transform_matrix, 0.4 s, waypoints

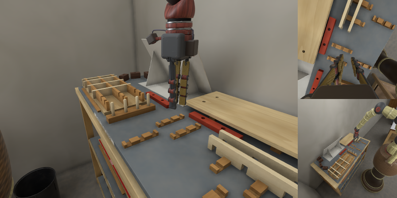R 606 122 138, 0 1 -100, -74 -67 -1, 26. Base. Camera 432 -278 321, 21 90 -38, 97 -24 -3
matrix: 0.667 -0.745 -0.001 0.606 -0.745 -0.667 0.010 0.122 -0.008 -0.006 -1.000 0.138; gripper: 0.026
base: 0.000 0.000 0.000

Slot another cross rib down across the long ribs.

matrix: 0.352 -0.936 0.004 0.677 -0.936 -0.352 0.004 -0.002 -0.002 -0.005 -1.000 0.130
